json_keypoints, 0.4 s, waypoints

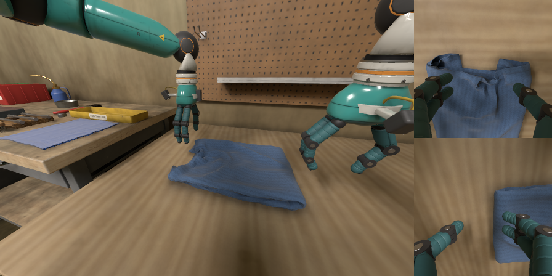R 512 28 121, 10 5 -99, -42 91 0, 59, tips 0 -39 145, 12 37 146, -12 37 146. L 456 387 108, 0 0 -100, 90 43 0, 92, tips 0 55 146, 12 -54 147, -12 -54 147. Base. Head 42 24. Camera 177 61 274, 68 61 -41, 67 -74 0
{"right": {"points": [499.4, 22.2, 240.0, 528.6, -7.6, 120.7, 495.2, 63.9, 120.8], "thumb": [0.0, -38.7, 145.5], "index": [11.5, 37.4, 146.4], "middle": [-11.5, 37.2, 146.4]}, "left": {"points": [455.5, 387.9, 228.3, 506.4, 411.7, 108.3, 405.4, 363.1, 108.2], "thumb": [0.0, 55.3, 145.6], "index": [11.5, -53.9, 146.6], "middle": [-11.5, -53.9, 146.5]}, "base": [0.0, 0.0, 0.000], "head": [0.733, 0.418]}

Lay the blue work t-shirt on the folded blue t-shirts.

{"right": {"points": [486.4, 44.2, 240.0, 515.7, 14.1, 120.7, 482.0, 86.1, 120.8], "thumb": [0.0, -39.2, 145.3], "index": [11.5, 37.3, 146.3], "middle": [-11.5, 37.6, 146.4]}, "left": {"points": [455.2, 388.7, 227.9, 506.3, 412.5, 107.9, 404.9, 363.7, 107.8], "thumb": [0.0, 55.5, 145.6], "index": [11.5, -54.3, 146.6], "middle": [-11.5, -53.9, 146.4]}, "base": [9.8, -20.6, 0.004], "head": [0.731, 0.418]}
